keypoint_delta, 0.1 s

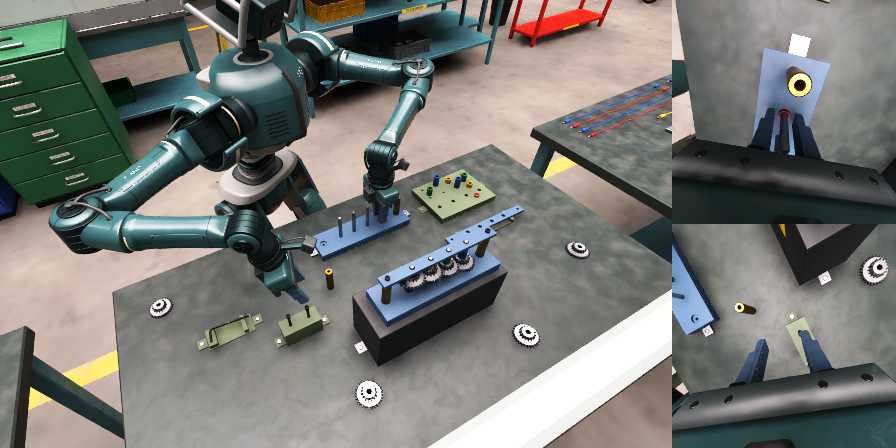R -113 650 443, 33 94 7, 22 0 -98, 46. L 83 735 738, 1 100 1, 44 1 -90, 26. Base. Camera 779, -4 72 69, 100 6 0

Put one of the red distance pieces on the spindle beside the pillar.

R500500500 L501458500500500500500499500 B500500500
